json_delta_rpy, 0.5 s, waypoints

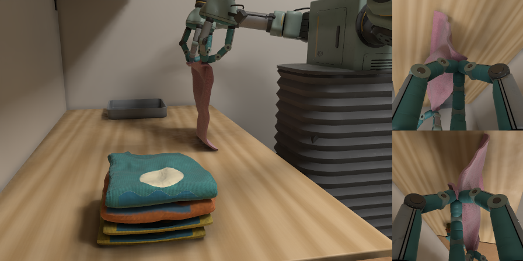R 508 -76 231, 26 11 -96, -73 67 -12, 2, tips 0 -11 144, 8 5 143, -6 1 142. L 507 126 243, 26 -10 -96, 64 76 9, 1, tips 0 8 143, 6 -2 143, -9 -3 143. Base. Camera 705 1041 289, -18 -95 -24, -98 18 0

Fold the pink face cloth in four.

{"right": {"position": {"x": 23.2, "y": 0.5, "z": -23.0}, "rotation": {"roll": 0.0, "pitch": 0.1, "yaw": -0.5}, "grip": 0.09, "thumb": {"thumb_x": 0.0, "thumb_y": 19.0, "thumb_z": -11.7}, "index": {"index_x": -23.7, "index_y": -13.9, "index_z": -18.4}, "middle": {"middle_x": 21.3, "middle_y": -10.5, "middle_z": -17.8}}, "left": {"position": {"x": 23.6, "y": 0.0, "z": -22.0}, "rotation": {"roll": 0.0, "pitch": -0.1, "yaw": 0.0}, "grip": 0.11, "thumb": {"thumb_x": 0.0, "thumb_y": -17.5, "thumb_z": -11.7}, "index": {"index_x": -23.2, "index_y": 11.6, "index_z": -18.6}, "middle": {"middle_x": 25.5, "middle_y": 12.5, "middle_z": -19.7}}, "base": {"forward": -0.1, "left": 0.1, "turn_left": 0.0}}
